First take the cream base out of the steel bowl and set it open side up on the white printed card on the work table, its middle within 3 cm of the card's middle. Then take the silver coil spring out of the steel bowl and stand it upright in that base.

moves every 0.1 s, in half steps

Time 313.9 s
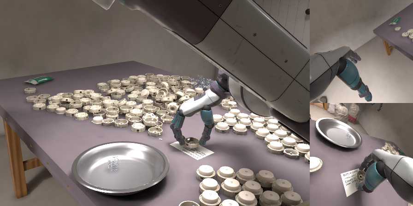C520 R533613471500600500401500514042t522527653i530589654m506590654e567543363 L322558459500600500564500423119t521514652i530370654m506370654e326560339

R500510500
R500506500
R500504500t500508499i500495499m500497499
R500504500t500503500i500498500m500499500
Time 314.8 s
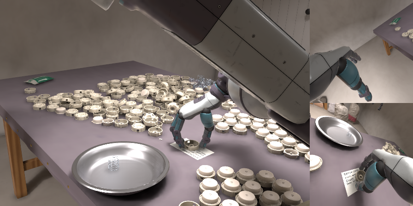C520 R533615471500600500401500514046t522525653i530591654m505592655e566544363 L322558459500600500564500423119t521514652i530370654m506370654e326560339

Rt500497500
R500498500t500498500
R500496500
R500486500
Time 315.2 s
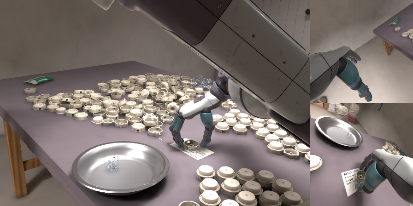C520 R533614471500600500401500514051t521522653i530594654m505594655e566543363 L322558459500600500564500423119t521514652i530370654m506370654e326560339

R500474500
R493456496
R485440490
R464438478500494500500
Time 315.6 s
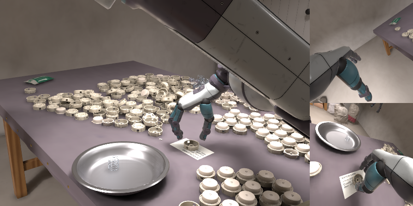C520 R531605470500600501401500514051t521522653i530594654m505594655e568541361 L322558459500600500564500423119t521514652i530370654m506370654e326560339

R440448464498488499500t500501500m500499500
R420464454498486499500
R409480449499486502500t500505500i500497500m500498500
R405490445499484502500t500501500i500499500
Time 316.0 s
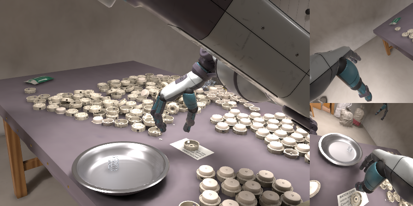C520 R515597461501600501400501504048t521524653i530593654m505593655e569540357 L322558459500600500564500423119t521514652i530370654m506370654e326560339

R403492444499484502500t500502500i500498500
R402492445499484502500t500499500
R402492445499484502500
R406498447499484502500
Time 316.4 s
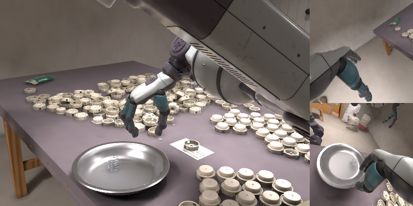C520 R497595450501600501400501494046t521525653i530591654m505592655e569541356 L322558459500600500564500423119t521514652i530370654m506370654e326560339

R413508451499486502500
R427522458499490502500
R444532468499494502500
R463534480499496502500
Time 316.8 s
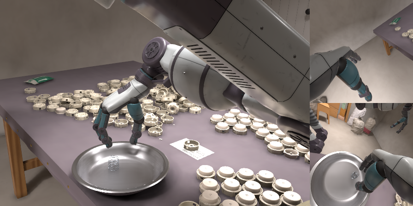C520 R478599440501600501401501484046t521525653i530591654m505592655e567543357 L322558459500600500564500423119t521514652i530370654m506370654e326560339

R478528487
R488520492
R494512495
R498506499
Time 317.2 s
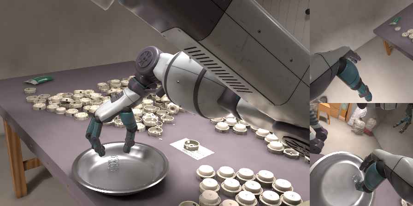C520 R475603438501600500401501484046t521525653i530591654m505592655e565545357 L322558459500600500564500423119t521514652i530370654m506370654e326560339

hold
hold
R500502500
R499510497t500503500i500497500m500496500
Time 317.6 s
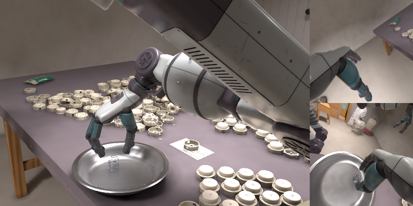C520 R475604438500600500401500484046t521525653i530591654m505592655e565546357 L322558459500600500564500423119t521514652i530370654m506370654e326560339

R498518495i500498500m500499500
R500522496t500501500i500499500m500499500
R501520498m500499500
R500516500t500503500i500498500m500497500
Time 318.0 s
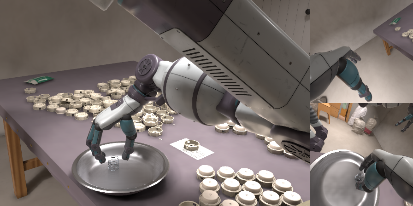C520 R475609437500600500401500484042t522526653i530589654m506590655e565547356 L322558459500600500564500423119t521514652i530370654m506370654e326560339

R500512500t500501500i500499500m500499500
R500508500t500504500i500496500m500496500
R500506500t500506500i500493500m500493500
Rt500509500i500490500m500490500
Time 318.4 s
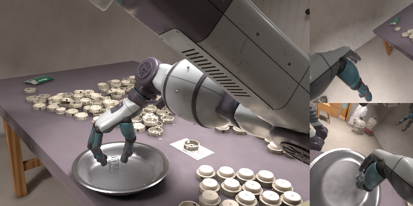C520 R475610437500600500401500484031t522532653i530583655m506584655e564547356 L322558459500600500564500423119t521514652i530370654m506370654e326560339

Rt500511500i500489500m500489500
Rt500505500i500495500m500495500
Rt500500499i500500499m500500499
Rt500504498i500499499m501499498
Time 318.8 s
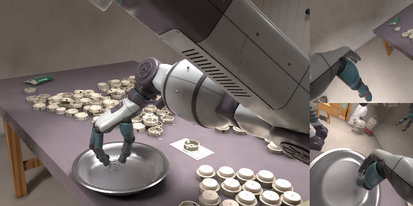C520 R475610437500600500401500484023t522535653i530578654m505579655e564547356 L322558459500600500564500423119t521514652i530370654m506370654e326560339

Rt500508497i499496498m501498498
R500498500
R500486500t500508498i500495499m500496499
R500472500i500495499
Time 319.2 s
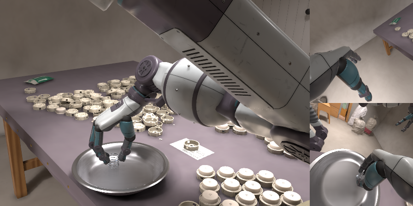C520 R475608437500600500401500484021t522536652i530578654m506579654e565547356 L322558459500600500564500423119t521514652i530370654m506370654e326560339

R505456503
R516442508
R539438521500506500500t500504499i500498499m500498499
R562446537499512502500t500505499i500497499
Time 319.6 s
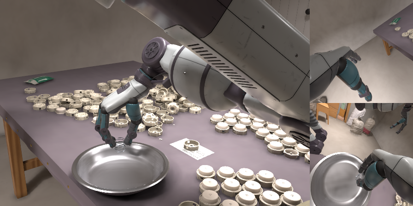C520 R481596440500600501401500486021t522536652i530578654m506579654e568543356 L322558459500600500564500423119t521514652i530370654m506370654e326560339

R583468549499514502500t500506499m500497499
R594492557498516499500t500507499i499496499
R598504559498516499500
R598508559501516498500t500508498
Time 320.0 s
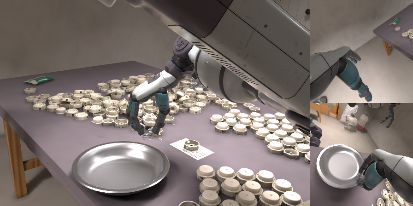C520 R501594452499600500400499498021t522536653i530578654m505579654e569540355 L322558459500600500564500423119t521514652i530370654m506370654e326560339

R598508559501516498500i500495499
R599508557501516498500
R594510555501516498500
R586516551501514498500
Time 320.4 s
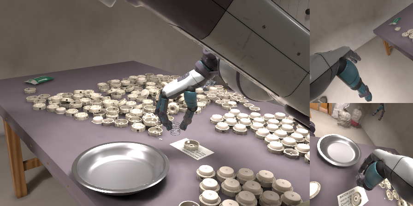C520 R521596464499600500400499509021t522537653i530578654m505579654e570539357 L322558459500600500564500423119t521514652i530370654m506370654e326560339

R570520543501510498500
R557520534501506498500
R540518524
R525516517
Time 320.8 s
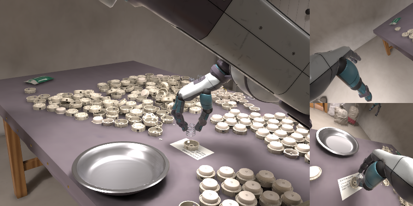C520 R532600471499600500401499513021t522537653i530578654m505579654e569539362 L322558459500600500564500423119t521514652i530370654m506370654e326560339

R513512509
R507506504t500504499i500497499
hold
hold
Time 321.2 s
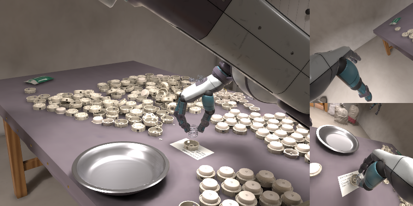C520 R533601472499600500401499513022t522536653i530578654m505579654e569539363 L322558459500600500564500423119t521514652i530370654m506370654e326560339

Rt500505499
R500502500
hold
hold
R498508499
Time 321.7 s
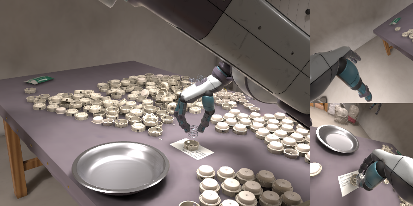C520 R533601472500600500401500513022t522536653i530577654m505579654e569539363 L322558459500600500564500423119t521514652i530370654m506370654e326560339

R497518496
R497526496
R498528499
R498526499
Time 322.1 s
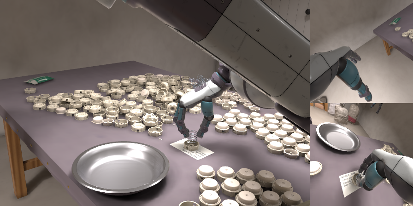C520 R533606471500600500401500513022t522536653i530577654m505579654e568541363 L322558459500600500564500423119t521514652i530370654m506370654e326560339

R498522499
R500516500
R500510500
R500506500
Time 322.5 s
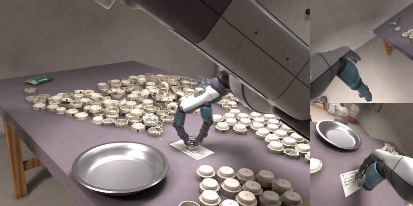C520 R533610471500600500401500513022t522536653i530577654m505579654e567542363 L322558459500600500564500423119t521514652i530370654m506370654e326560339

hold
R500502500
hold
hold
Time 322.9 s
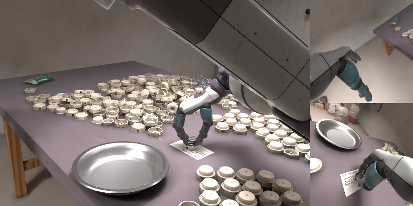C520 R533611471500600500401500513022t522536653i530577654m505579654e567542363 L322558459500600500564500423119t521514652i530370654m506370654e326560339

hold
Rt500503500i500499500m500499500
Rt501500500i500499500m500499500
R500502500t500499500i500501500m500501500
R500500500
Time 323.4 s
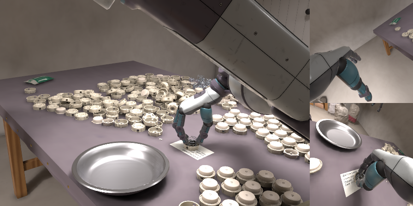C520 R533611471500600500401500513024t522534653i530578654m505579655e567542363 L322558459500600500564500423119t521514652i530370654m506370654e326560339

R500492500t500499500i500502500m500502500
R500482500t500499500i500502500m500502500
R500466500t500495500i500505500m500505500
R502450501t500492500i500509500m500509500
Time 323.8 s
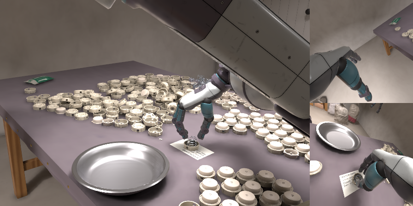C520 R533605471500600500401500513031t522531653i530582654m505583654e568541363 L322558459500600500564500423119t521514652i530370654m506370654e326560339

R507432512t500489500i500512500m500511500
R515422525i500510500m501509500
R521434535
R525454539
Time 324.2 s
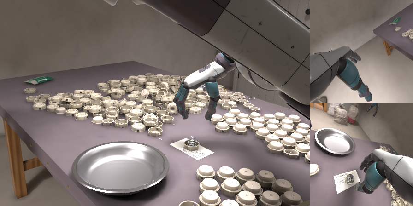C520 R536591477500600501401500513051t522522653i530594654m506594655e571536367 L322558459500600500564500423119t521514652i530370654m506370654e326560339

R521470535
R515480525
R507490512
R504494506
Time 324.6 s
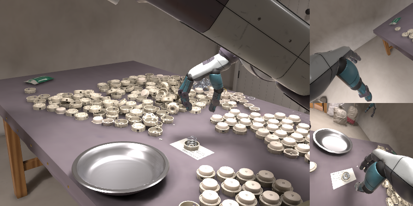C520 R539587481499600500401499513051t522522653i530594654m506594655e571533372 L322558459500600500564500423119t521514652i530370654m506370654e326560339

hold
hold
R502500501
hold
R500500500
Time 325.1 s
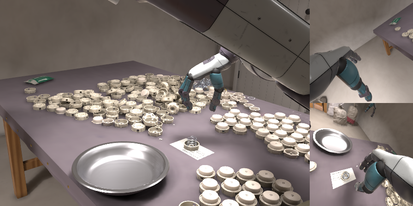C520 R539587481500600500401500513051t522522653i530594654m506594655e571533373 L322558459500600500564500423119t521514652i530370654m506370654e326560339

hold
hold
hold
hold
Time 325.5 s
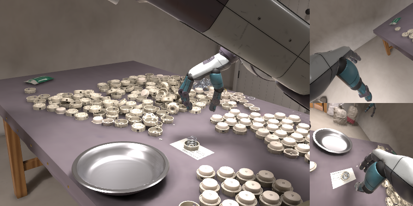C520 R539587481500600500401500513051t522522653i530594654m506594655e571533372 L322558459500600500564500423119t521514652i530370654m506370654e326560339

hold
hold
hold
hold
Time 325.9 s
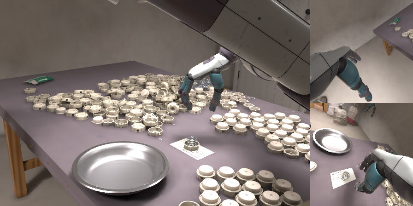C520 R539587481500600500401500513051t522522653i530594654m506594655e571533372 L322558459500600500564500423119t521514652i530370654m506370654e326560339

done
